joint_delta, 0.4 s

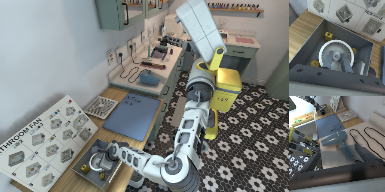R joints 71 72 -68 50 -43 101 -98, 442 -464 240, 14 81 -57, 98 -17 0, 110. L joints 80 90 -113 107 -142 30 62, 435 480 69, 63 12 -77, 20 -98 0, 25. Torso joints 457. Base. Camera 101 685 773, 29 -71 -64, -93 -38 0

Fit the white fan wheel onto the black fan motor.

L492492496492482492520515 B500500500
